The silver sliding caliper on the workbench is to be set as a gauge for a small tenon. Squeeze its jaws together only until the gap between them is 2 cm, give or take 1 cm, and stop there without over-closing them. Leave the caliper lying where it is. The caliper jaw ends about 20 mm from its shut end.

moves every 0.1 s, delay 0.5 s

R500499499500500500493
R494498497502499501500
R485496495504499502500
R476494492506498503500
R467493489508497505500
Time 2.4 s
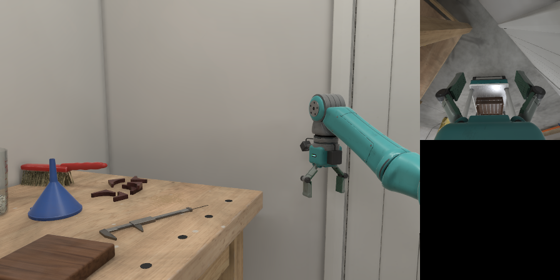C507 R577568483500600500593500536096

R461490484508497506500
R459487479508497505500
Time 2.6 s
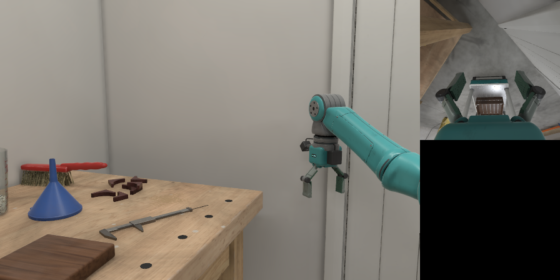C507 R575568482499600502593500536096

R458486477507497504500
R458486474505496504500
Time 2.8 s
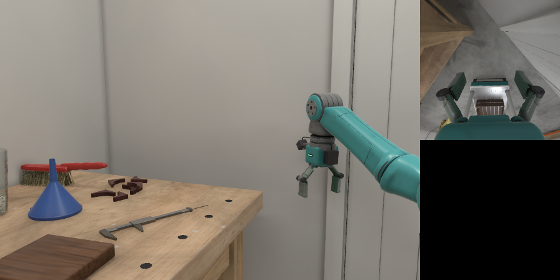C507 R570567481497600505593500537089

R459486473505496504500
R459489472504497503500
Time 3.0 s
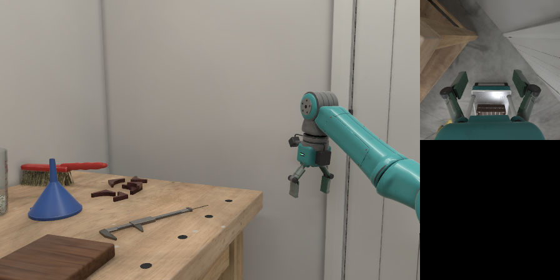C507 R559565476492599513592502540089

R459492471503497503500
R459493471504497502500
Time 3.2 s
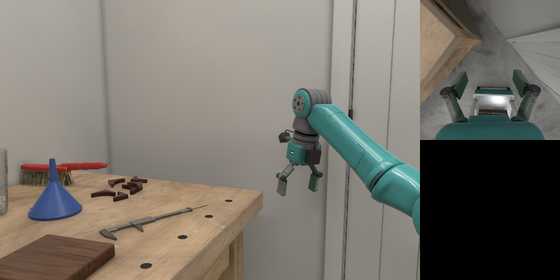C507 R552563473490598517591502542089

R459495471504497502500
R458496471503497502500
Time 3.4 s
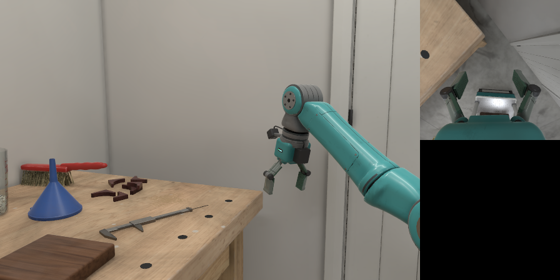C507 R540559465486597522589503545089

R459497471503497502500
R459497471503497502500
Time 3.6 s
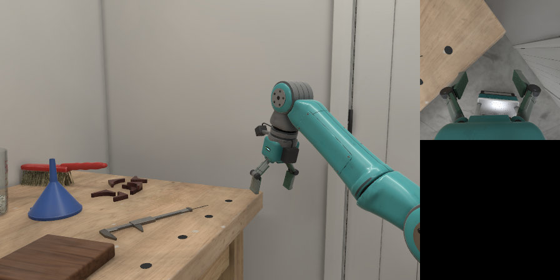C507 R531558459484596524588503547089

R459498470503496502500
R459499470503496502500
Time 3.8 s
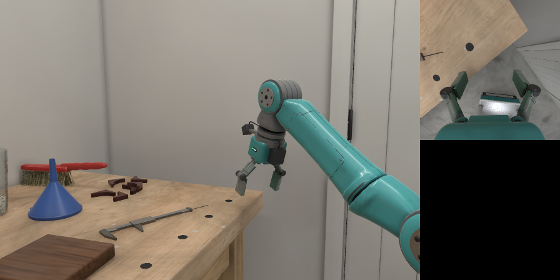C507 R521557453482595526587503549089

R459499470503497502500
R460498470504497502500
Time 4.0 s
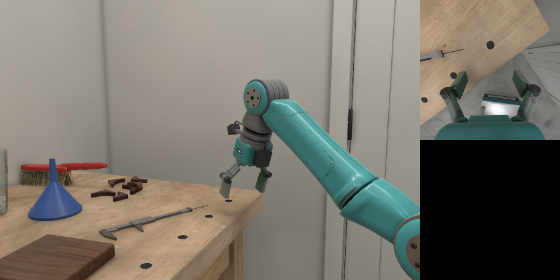C507 R514557448481594528586503551089

R460497469504497502500
R460498469503497502500
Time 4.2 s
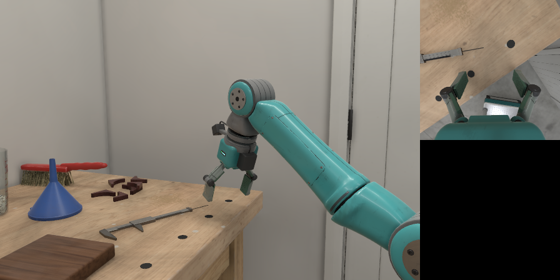C507 R502557440478593530584502554089

R463498471503497502500
R466498473503497502500
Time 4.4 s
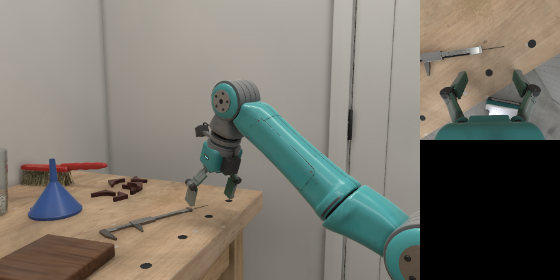C507 R495557435477592531583502555089

R471498477503498502500
R476498481502498502500
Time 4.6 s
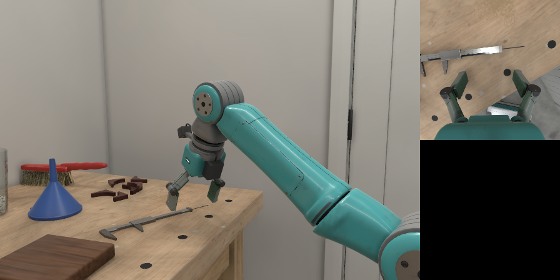C507 R486557428475591533582501557089

R481498484502498501500
R486498487
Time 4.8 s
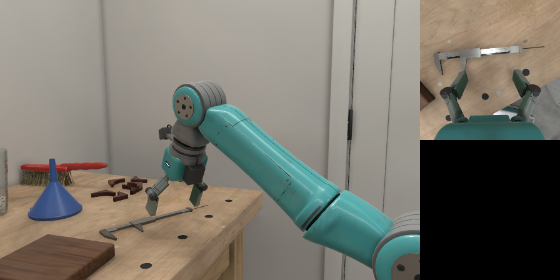C507 R477556422474590535581501559089

R492498492501499501500
hold
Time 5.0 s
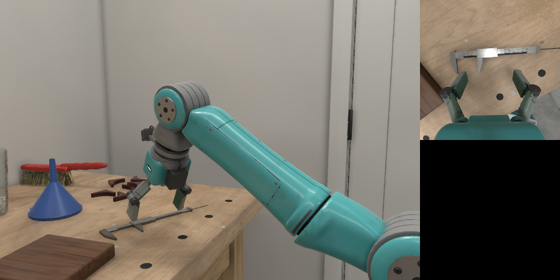C507 R469557416472589537580500561089

hold
R502499500
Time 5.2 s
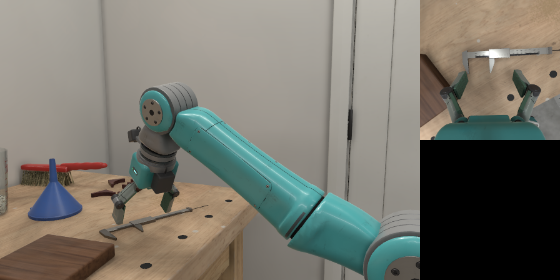C507 R464556412471588537579500562089

hold
hold
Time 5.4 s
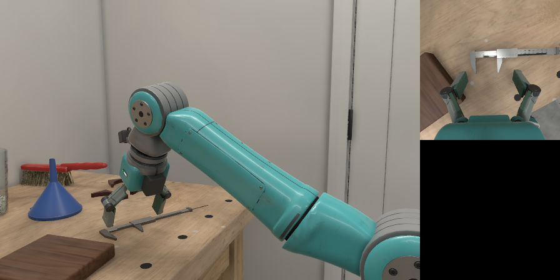C507 R463556411471588538579500562089

R502497500
R503497499
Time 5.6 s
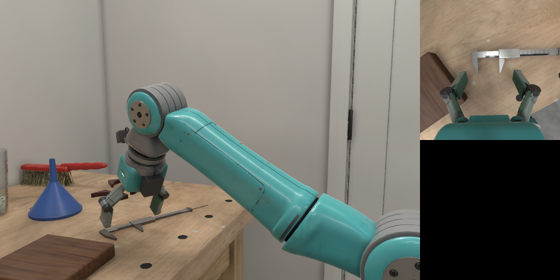C507 R463556411470588538578500562089

R502498499
hold
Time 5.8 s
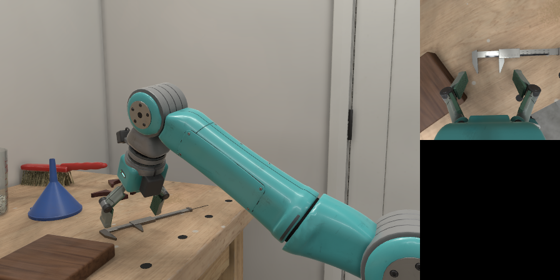C507 R463556411470588538578500562089

hold
R498499503
R494500506
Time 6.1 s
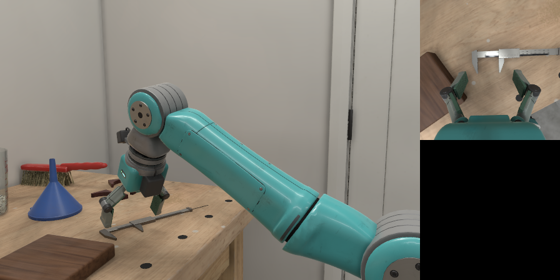C507 R463556411470588538578500562089

R491504508
R490507509
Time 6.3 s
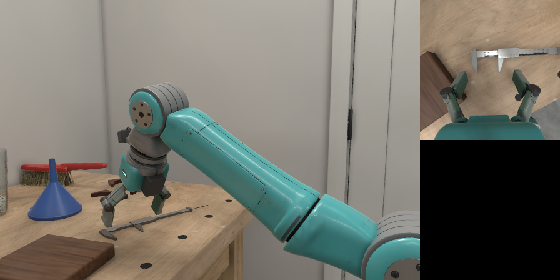C507 R463556411470588538578500562089

R491509508
R494510506
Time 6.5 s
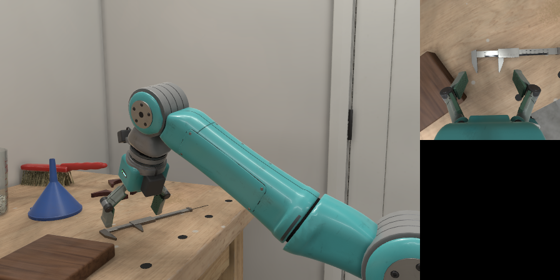C507 R463556412470588538578500562089

R497508504
R498506502500500501493
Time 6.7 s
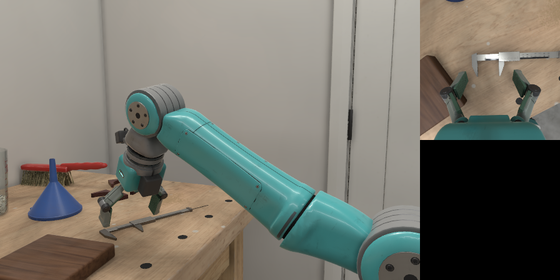C507 R461558414471588538578500562089

R499503501
R500502501500500500486
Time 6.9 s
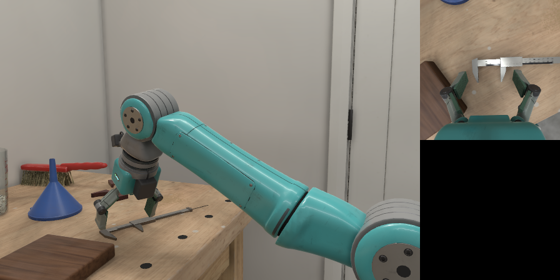C507 R458560416471588538578500562089

R501499500
R502496499500500500479
